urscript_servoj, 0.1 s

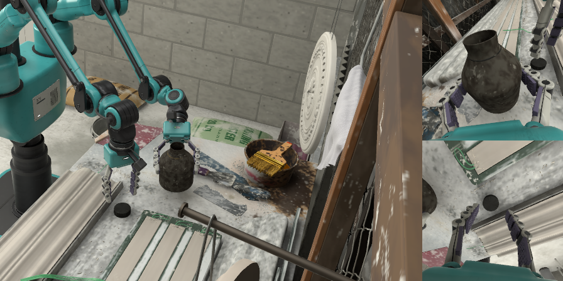R joints 24 51 125 0 90 -164, 623 -440 79, 0 0 -100, -64 -77 0, 64. L joints -24 69 133 59 49 108, 739 -309 105, 35 -85 -39, -93 -36 -6, 98. Torso joints 158. Camera 1082 -1419 994, -18 81 -55, 95 30 12
servoj([0.4167, 0.8926, 2.1834, 0.0031, 1.5644, -2.8609]) # right
rq_move(115) # right
servoj([-0.4104, 1.2096, 2.3133, 1.0254, 0.8467, 1.8882]) # left
rq_move(39) # left
set_torso([0.158])

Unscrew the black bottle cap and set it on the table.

servoj([0.4554, 0.7955, 2.0855, 0.0036, 1.5660, -2.8473]) # right
servoj([-0.3637, 1.1005, 2.2446, 0.9164, 0.8317, 1.8941]) # left
rq_move(62) # left
